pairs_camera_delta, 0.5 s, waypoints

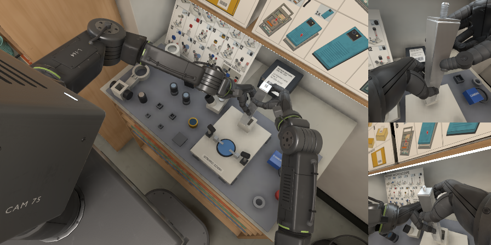R 222 -80 733, -60 -28 75, 67 -68 28, 37, tips 13 14 104, 20 64 105, 5 63 105, -8 34 56, -18 33 51. L 221 -46 816, 46 75 46, -64 65 -41, 22, tips 12 -18 105, 17 -53 105, 1 -52 104, -8 -36 47, -18 -35 43. Base. Camera 883, -5 -42 -91

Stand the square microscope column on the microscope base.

R: position x=-1 y=+0 z=+0 grip=-6 thumb thumb_x=+0 thumb_y=+7 thumb_z=+0 index index_x=+0 index_y=+1 index_z=+0 middle middle_x=+1 middle_y=+0 middle_z=+0 ring ring_x=+0 ring_y=+0 ring_z=+0 little little_x=+0 little_y=+0 little_z=+0 | L: position x=+0 y=-1 z=-1 rotation rx=-0.1 ry=-0.1 rz=+0.0 grip=-15 thumb thumb_x=+6 thumb_y=-37 thumb_z=-16 index index_x=+0 index_y=+17 index_z=-7 middle middle_x=+4 middle_y=+14 middle_z=-7 ring ring_x=+0 ring_y=+0 ring_z=+0 little little_x=+0 little_y=+0 little_z=+0
